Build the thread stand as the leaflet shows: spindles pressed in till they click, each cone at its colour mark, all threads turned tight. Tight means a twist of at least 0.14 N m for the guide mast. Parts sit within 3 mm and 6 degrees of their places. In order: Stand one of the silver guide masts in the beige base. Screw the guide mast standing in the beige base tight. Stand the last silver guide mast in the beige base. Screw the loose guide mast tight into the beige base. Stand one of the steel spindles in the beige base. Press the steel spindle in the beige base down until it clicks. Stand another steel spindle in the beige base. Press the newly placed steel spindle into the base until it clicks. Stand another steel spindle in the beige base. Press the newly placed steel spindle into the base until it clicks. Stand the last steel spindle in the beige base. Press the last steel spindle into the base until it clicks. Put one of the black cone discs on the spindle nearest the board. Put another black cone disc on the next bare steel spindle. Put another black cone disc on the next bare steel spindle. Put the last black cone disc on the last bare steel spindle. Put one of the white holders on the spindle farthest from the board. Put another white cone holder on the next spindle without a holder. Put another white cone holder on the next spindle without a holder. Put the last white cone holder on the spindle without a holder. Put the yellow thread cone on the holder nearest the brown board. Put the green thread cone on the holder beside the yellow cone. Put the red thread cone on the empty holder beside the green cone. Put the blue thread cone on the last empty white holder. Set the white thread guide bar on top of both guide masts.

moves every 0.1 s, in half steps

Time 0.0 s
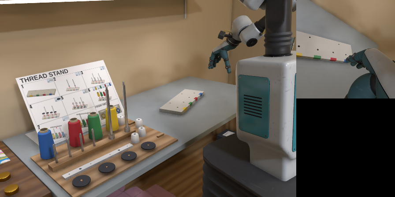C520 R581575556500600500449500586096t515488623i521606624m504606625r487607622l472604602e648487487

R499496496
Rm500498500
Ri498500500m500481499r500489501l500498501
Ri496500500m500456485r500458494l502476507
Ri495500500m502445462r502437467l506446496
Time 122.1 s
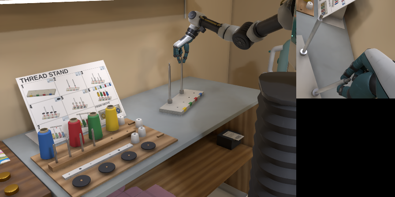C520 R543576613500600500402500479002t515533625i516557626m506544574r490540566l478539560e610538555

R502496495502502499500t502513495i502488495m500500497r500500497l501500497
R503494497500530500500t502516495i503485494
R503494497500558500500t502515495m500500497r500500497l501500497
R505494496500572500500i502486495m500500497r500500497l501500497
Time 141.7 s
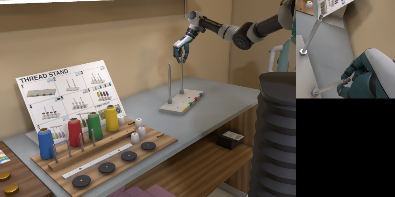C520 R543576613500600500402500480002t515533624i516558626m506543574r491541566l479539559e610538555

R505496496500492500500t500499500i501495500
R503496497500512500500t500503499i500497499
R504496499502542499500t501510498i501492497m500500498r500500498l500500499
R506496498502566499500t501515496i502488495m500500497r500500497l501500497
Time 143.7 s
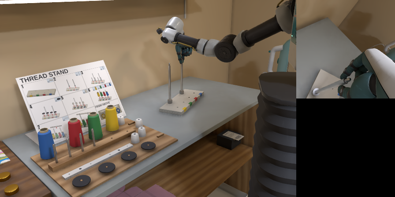C520 R544576613500600500555500583004t513532624i518559626m506544565r490542558l478541552e585548535

R501496497500452500500t501495500i498507499m500500505r500500502l501498503
R502496499500420500500t501498500i498504499m500500506r500497504l500499502
R504496499500398500500m500500503r500499506l501498503
R504494499500390500500t501501500m500500502l501498503
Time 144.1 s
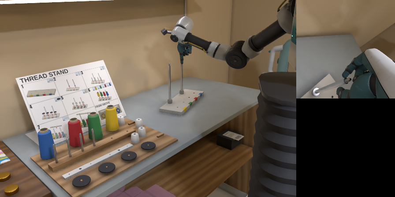C520 R544576613500600500505500600010t514529624i516565625m506544570r490540563l479539555e597556538

R501496497500386500500m500500502r500501503l501498503
R499496498498384501500r500500502l500500502
R499494496498386501500m500500502r500500502
R499494496499388503500m500500502l500500501
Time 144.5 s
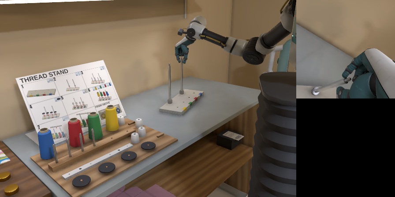C520 R544576613502600500433501575010t515529624i516565625m506543572r490540565l479539558e618554548

R499494496499396503500m500500502l500500501
R499494498499404503500m500500502l500500501
R499494498499410503500t501504500i500497500l500501501
R500496500499414503500
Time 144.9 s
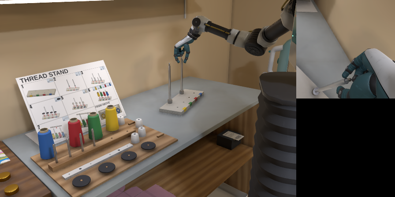C520 R543576613501600501402501519007t515531624i516564625m506543574r490540566l478539559e623546554

R500496500498416501500t500504500
R499496496498432501500t500503500i500497500
R499494492498458501500t500503500
R502496493500480500500t500499500i500497500
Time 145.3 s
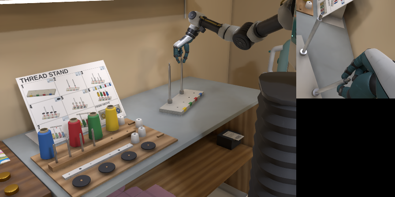C520 R543576613500600499402500480003t515534624i516560625m506543574r490540566l478539559e610538555

R502496495502490499500i500497501
R503496497502510499500i500497501
R504496499500540500500i500495500
R506496498500564500500i501493500
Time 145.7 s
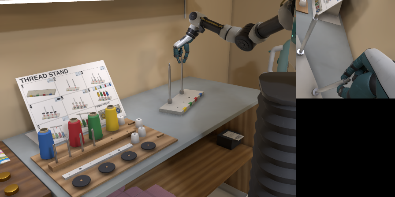C520 R543576613501600500400500494003t515532624i516557626m506543574r490540566l478539559e612540555

R505496496501576502500t501503499i501496498
R504496494501584502500t501508498i502491496m500500498r500500498l501500499
R502496495500590500500t501513496i502486494m500500497r500500497l501500497
R503494497500596500500t501513496i502484494m500500497
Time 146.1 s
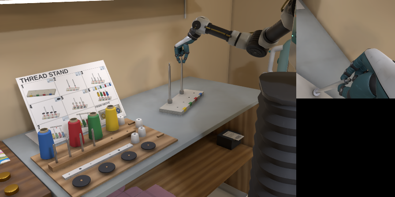C520 R543576613500600499413501549000t514535624i516557626m506543572r490540564l479539557e624547553

R503494497502602499500t502512496m500500497r500500497l501500497
R503494497502610499500t504512496m500500497r500500497
R503494497502618499500m500500497r500500497l500500498
R503494497500618500500m500500497r500500497l500500498
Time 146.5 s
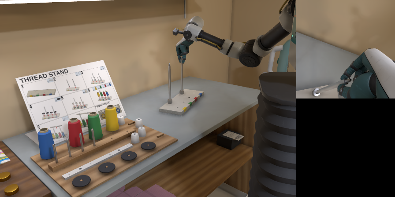C520 R543576613499600500469500595000t514535624i516556626m507544568r491540560l479539555e614556545

R504494494499622498500
R504494494499616498500m500500497r500501497l500501498
R502494495501610497500
R502494493501596497500m500500497
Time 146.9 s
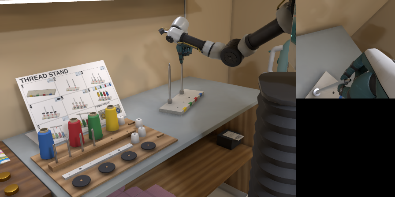C520 R544576613499600500544500590000t514534624i516556626m507544565r491541557l479540552e592553537

R502494493501560497500m500501498r499501499l500501499
R502494493499524498500
hold
Rm500501499r500501499l500501499
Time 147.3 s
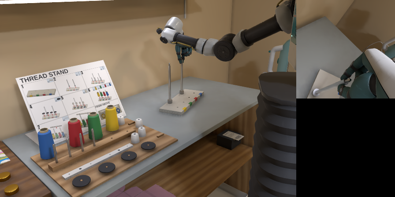C520 R544576613500600500559500580001t515535624i516556626m507545564r490542557l478541551e584547535

Ri503486495
R502494493500496500500t501506499i501493498
R502494493498494501500t500499500i499500500m500499501r500499501l500499501
R502496495498492501500t500497500i499502500
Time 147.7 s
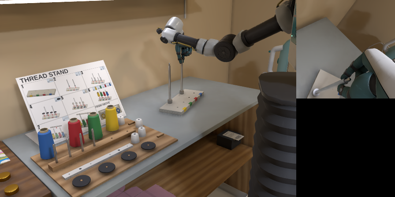C520 R543576613500600501558500582003t515534624i516558626m507545563r490542557l478541551e584547535

R502496495498492501500t500495500i500503499
R501498497500470500500t500494500i499506499m500500502r500499502l500500501
R501496497500436500500t500498501i499506499m500501504r500499504l500500503
R502498499500408500500m500500505l501499503
